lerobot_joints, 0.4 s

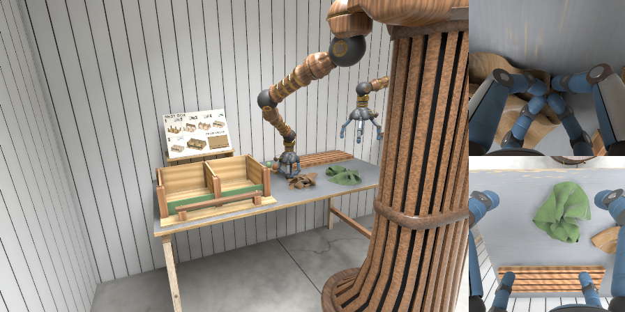R joints 59 82 -114 130 67 -77 32, 481 -222 278, 0 0 -100, 72 69 0, 180, tips 0 -99 179, 100 0 179, 0 100 179, -100 0 179. L joints 27 67 -123 70 76 -53 -72, 679 150 13, 0 0 -100, 59 80 0, 18, tips 0 23 171, 14 0 168, 0 -14 168, -15 0 168. Torso joints 533. Base. Camera -762 952 683, 92 -27 -30, -30 -95 -7
{"right_j1.pos": 58.8, "right_j2.pos": 82.0, "right_j3.pos": -114.5, "right_j4.pos": 130.3, "right_j5.pos": 67.4, "right_j6.pos": -77.1, "right_j7.pos": 31.8, "right_grip.pos": 92, "right_thumb_x.pos": 0.0, "right_thumb_y.pos": -99.4, "right_thumb_z.pos": 179.0, "right_index_x.pos": 99.6, "right_index_y.pos": -0.3, "right_index_z.pos": 179.1, "right_middle_x.pos": -0.3, "right_middle_y.pos": 100.1, "right_middle_z.pos": 179.1, "right_ring_x.pos": -99.5, "right_ring_y.pos": 0.0, "right_ring_z.pos": 178.7, "left_j1.pos": 26.7, "left_j2.pos": 67.3, "left_j3.pos": -123.0, "left_j4.pos": 70.1, "left_j5.pos": 76.1, "left_j6.pos": -52.8, "left_j7.pos": -71.6, "left_grip.pos": 9, "left_thumb_x.pos": 0.0, "left_thumb_y.pos": 23.1, "left_thumb_z.pos": 171.5, "left_index_x.pos": 14.2, "left_index_y.pos": -0.2, "left_index_z.pos": 167.6, "left_middle_x.pos": 0.2, "left_middle_y.pos": -14.3, "left_middle_z.pos": 167.6, "left_ring_x.pos": -14.5, "left_ring_y.pos": 0.2, "left_ring_z.pos": 167.8, "t1.pos": 532.6, "forward.pos": 0.0, "left.pos": 0.0, "turn_left.pos": 0.0}

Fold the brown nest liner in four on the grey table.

{"right_j1.pos": 58.7, "right_j2.pos": 81.9, "right_j3.pos": -114.5, "right_j4.pos": 130.1, "right_j5.pos": 67.4, "right_j6.pos": -77.1, "right_j7.pos": 31.7, "right_grip.pos": 92, "right_thumb_x.pos": 0.0, "right_thumb_y.pos": -99.6, "right_thumb_z.pos": 178.9, "right_index_x.pos": 99.5, "right_index_y.pos": -0.3, "right_index_z.pos": 179.2, "right_middle_x.pos": -0.3, "right_middle_y.pos": 99.3, "right_middle_z.pos": 178.5, "right_ring_x.pos": -99.9, "right_ring_y.pos": 0.0, "right_ring_z.pos": 178.6, "left_j1.pos": 26.5, "left_j2.pos": 66.6, "left_j3.pos": -122.9, "left_j4.pos": 69.0, "left_j5.pos": 76.2, "left_j6.pos": -52.6, "left_j7.pos": -72.3, "left_grip.pos": 19, "left_thumb_x.pos": 0.0, "left_thumb_y.pos": 29.6, "left_thumb_z.pos": 177.1, "left_index_x.pos": 26.4, "left_index_y.pos": -0.3, "left_index_z.pos": 176.5, "left_middle_x.pos": 0.2, "left_middle_y.pos": -26.7, "left_middle_z.pos": 176.5, "left_ring_x.pos": -27.1, "left_ring_y.pos": 0.2, "left_ring_z.pos": 176.6, "t1.pos": 532.7, "forward.pos": -0.1, "left.pos": -0.1, "turn_left.pos": 0.0}
